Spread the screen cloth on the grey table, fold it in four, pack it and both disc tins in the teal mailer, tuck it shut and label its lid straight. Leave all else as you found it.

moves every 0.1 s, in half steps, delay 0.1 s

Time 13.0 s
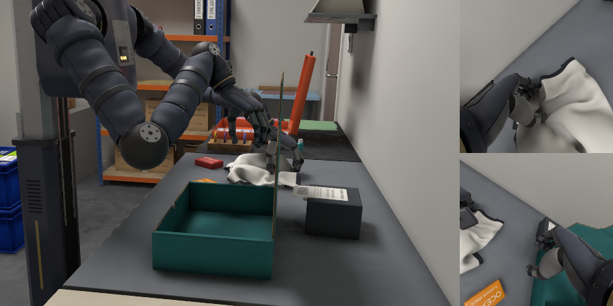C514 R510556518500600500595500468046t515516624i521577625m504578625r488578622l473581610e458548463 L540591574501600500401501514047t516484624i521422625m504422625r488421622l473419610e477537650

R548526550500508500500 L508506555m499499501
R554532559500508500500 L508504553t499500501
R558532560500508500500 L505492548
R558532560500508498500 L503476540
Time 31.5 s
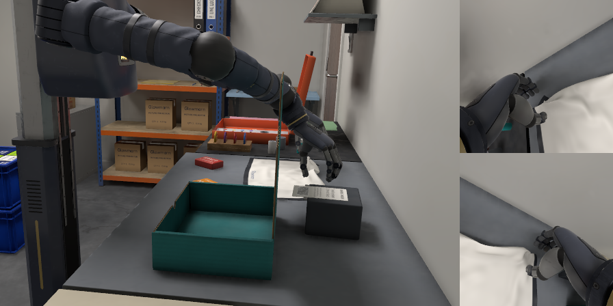C514 R554578530500600500596500471047t515516624i521578625m504578626r488579621l473580609e488504472 L564578600500600500400500503047t515484624i521422625m504422625r488422622l472420610e481525656

R438490540500446500500e491482465 L498488458500554500500
R437494542500444502500e493486473 L498492456500556500500
R437494544500446502500e494484477 L497492454498556500500
R437494544500446502500 L497492454498556500500
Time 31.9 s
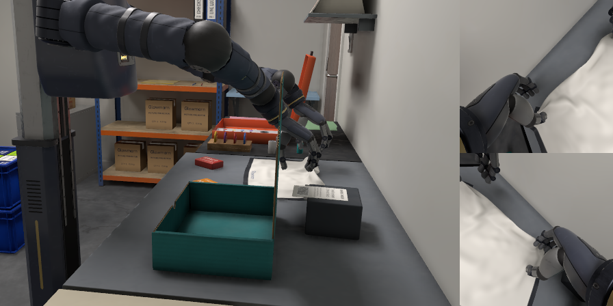C514 R540576539500600500599500512047t515516624i521578625m504578626r488579621l473580609e486500466 L564576590500600500410500545047t515484624i521422625m504422625r488422622l472420610e483522655

R437494542500444500500 L497492454500556500500
R437494542502444500500 L498492456500556498500
R437494542502446502500 L498492456500556498500
R437494542500446502500e505474505 L496494458500554500500
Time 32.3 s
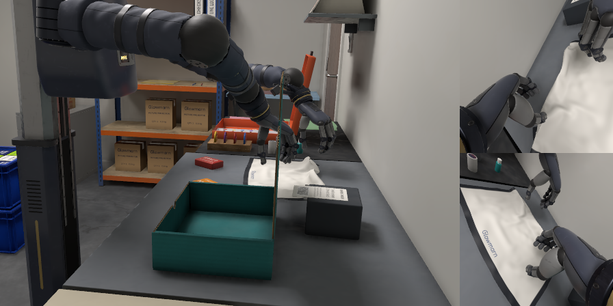C514 R528575548501600500588500548047t515516624i521578625m504578626r488579621l473580609e485498463 L563574581500600500433500575047t515484624i521422625m504422625r488422622l472420610e486521651

R437494544500446500500 L497494462500548500500
R441494542500450502500 L498494470500538500500
R448494536500456502500 L498496480500526500500e513492473
R460494528500464500500 L498498490500514500500
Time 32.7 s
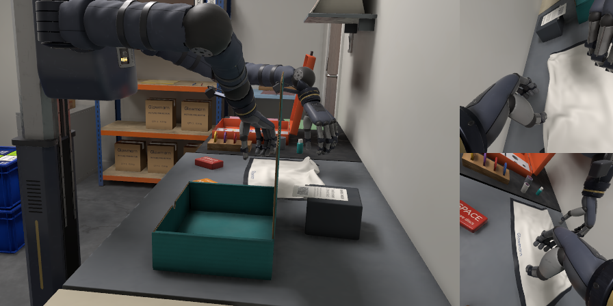C514 R513573558500600500559500581047t515516624i521578625m504578626r488579621l473580609e487491466 L562573573500600500463500593047t515484624i521422625m504422625r488422622l472420610e492521642

R471496520500474500500
R484500511500488502500
L500500500
hold
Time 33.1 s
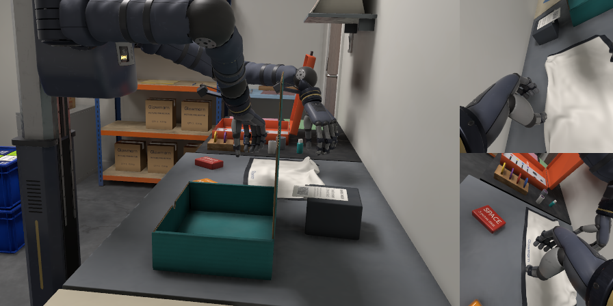C514 R509573561500600500549500587047t515516624i521578625m504578626r488579621l473580609e488489468 L562573572500600500465500594047t515484624i521422625m504422625r488422622l472420610e492521641

hold
R515504485500518500500 L489506516500484500500
R531510470500536500500 L476512533500468500500
R539516458500548500500 L466516545500458500500
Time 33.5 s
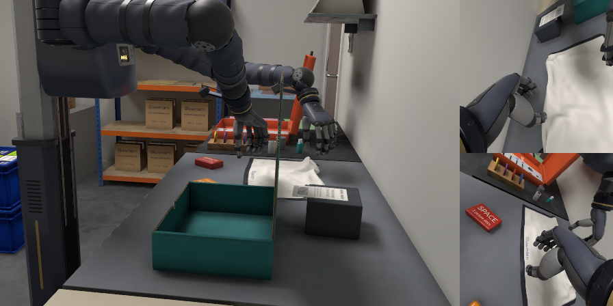C514 R513574558500600500560501580047t515516624i521578625m504578626r488579621l473580609e486493466 L560574576500600500454500589047t515484624i521422625m504422625r488422622l472420610e489521647

R546518453500556500500 L459518550500452500500
R550518450500560498500e488536482 L457520553500448500500
R552518450500560498500e492530491 L459518552500448500500
R550520450500558498500e493530495 L459518552498448500500
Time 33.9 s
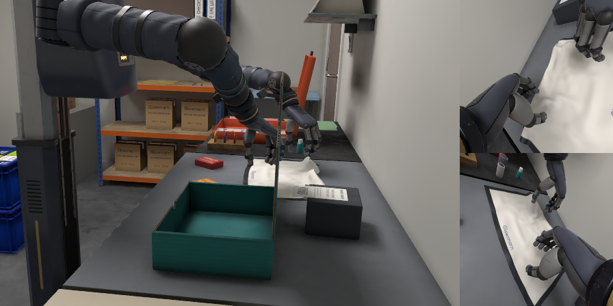C514 R522578548500600500586500551047t515516624i521578625m504578626r488579621l473580609e484500462 L552578586501600500427500568047t515484624i521422625m504422625r488422622l472420610e481522658

R550520450500558500500e496526503 L461520552498448500500
R546522455500558500500e500524510 L462522548500450502500
R540524462498552498500 L469524540500454502500
R526530475498532498500 L480528526500472500500
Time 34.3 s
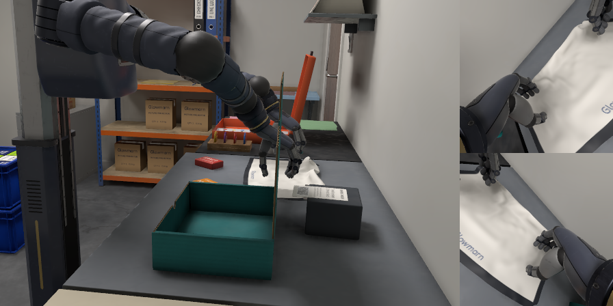C514 R532582537500600500600500509047t515516624i521578625m504578626r488579621l473580609e483505462 L544582597500600500407500536047t515484624i521422625m504422625r488422622l472420610e470524667

R512532488 L490534512
R503534495 L497534505
R496532499 L496532501
R478520502 L480520502
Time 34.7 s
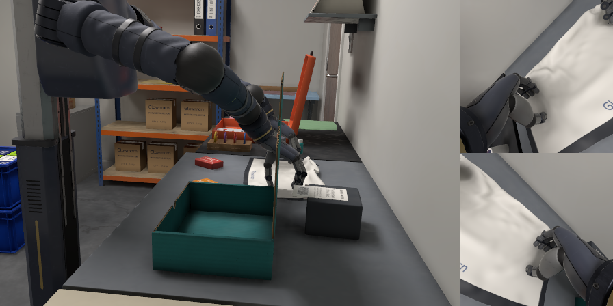C514 R535590535500600500600500499047t515516624i521578625m504578626r488579621l473580609e483512464 L542590600500600500404500528047t515484624i521422625m504422625r488422622l472420610e467527668

R462506505e497502494 L460508505
R450506505 L450506507
R448506504t500498500 L451506509
R450506503500500502500 L451506509t500503500
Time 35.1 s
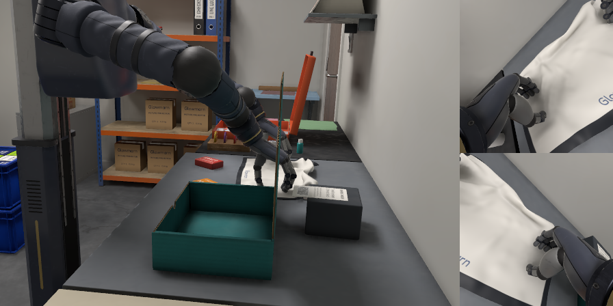C514 R526590536501600500600499500045t515518624i521577625m504578625r488579621l473580609e481513463 L532591601501600500404501528045t515482624i521422625m504422625r488422622l472420610e461526672

R450506505t500497500 L450506507e475486521
R448506506 L449504508t501505501e477484521
R452498503t500497500 L453498509
R472468501e502480491 L475466507m500500501
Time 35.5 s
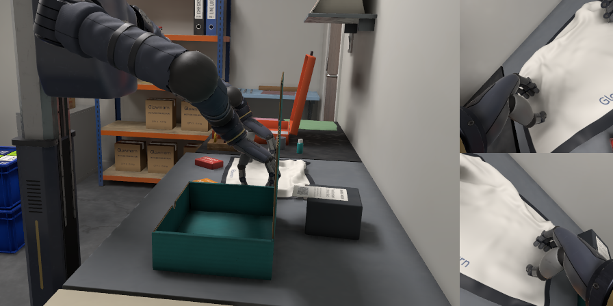C514 R515590537500600500600500499047t515516624i521577625m504578625r488579621l473580609e480515461 L522590603500600500404500528048t515485624i521422625m504422625r488422622l472420610e456523677

R500434500t500499500e508458490 L502434502500498500500
R538428495500506500500t500501500e511452496 L538430495500492500500t500499500
R567444489500512500500 L567444489500488502500
R583460488500514502500 L585458488500486502500
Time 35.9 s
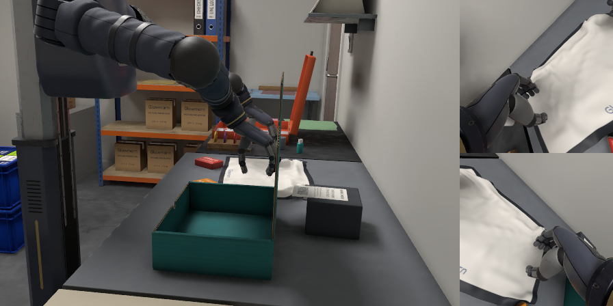C514 R520578536501600500600499496048t515515624i521577625m504578626r488579621l473580609e482508460 L527578603501600500403501524049t516486625i521422625m504422626r488422622l472420610e458519677

R583470486500514502500 L586470490500486500500
R567478489500510500500 L568478491500490500500
R546484493500508498500e508486513 L544484494500492500500
R522490496 L522490498
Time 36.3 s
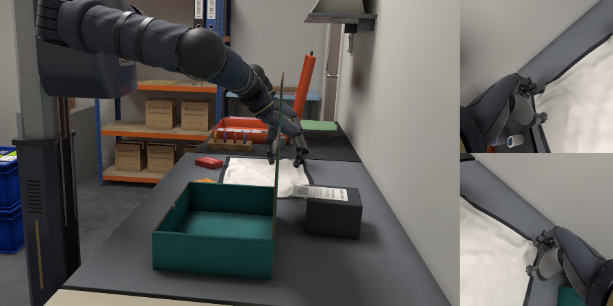C514 R537572533500600500599500486047t515515624i521577625m504578626r488579621l473580609e484503463 L544572600499600500401499515048t516485625i521422625m504422626r488422622l472420610e470522668

L506498501
hold
R498502500
hold
hold
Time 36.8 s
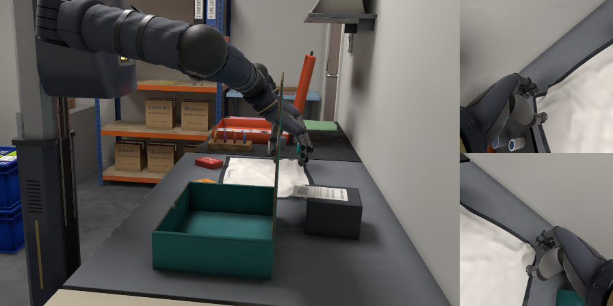C514 R538571533500600500599500486047t515515624i521577625m504578626r488579621l473580609e484503463 L545571600500600500401500514048t516485625i521422625m504422626r488422622l472420610e470522668

R482500514500484500500 L505500485500518500500
R465500529500468500500 L512500467500536500500
R454502539500456500500 L516500456500548498500
R448502546500448500500 L517502450500556498500
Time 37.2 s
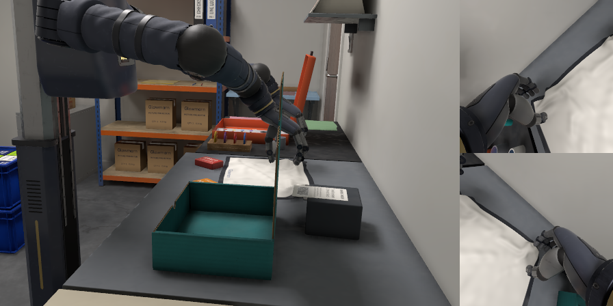C514 R534571536500600500600500498047t515515624i521577625m504578626r488579621l473580609e484503462 L546571597500600500404500528048t516485625i521422625m504422626r488422622l472420610e472522667

R442502550500444500500e499490494 L519502448500560500500
R442502550500444500500e502486500 L519502448500560500500
R442502550500446502500e502490502 L519502448500558500500
R442502550500446502500e505488507 L519502448500558498500
